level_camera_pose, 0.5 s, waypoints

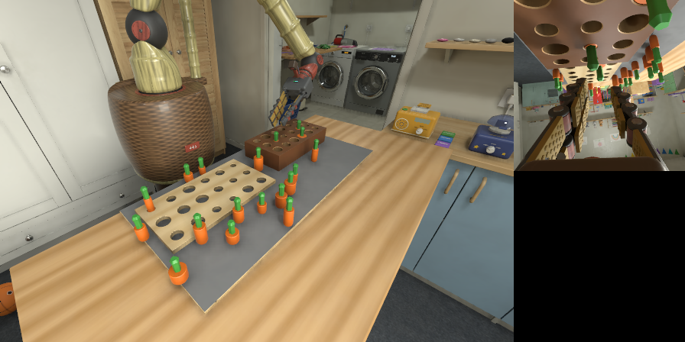R 71 278 735, -48 49 -73, 80 -9 -59, 29. Camera 419, -1 55 83, 100 2 0
R518570434452549427580491441029

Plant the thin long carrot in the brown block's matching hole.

R526567429442576471540496408029
